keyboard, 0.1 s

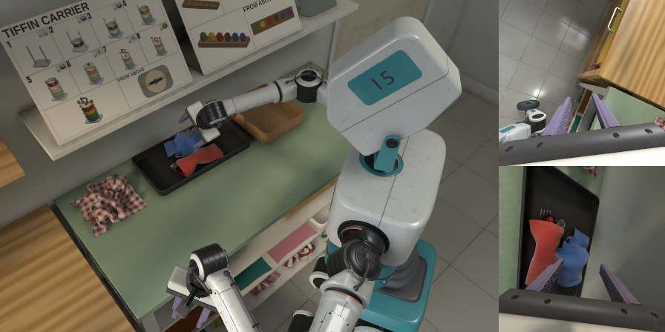R -205 1057 1124, -41 77 48, -52 -63 57, 89. L -141 1015 436, -25 97 -2, -93 -24 28, 51. Base. Camera 1942, 0 74 67, 100 0 0

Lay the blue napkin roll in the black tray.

R> a1 f1 w1
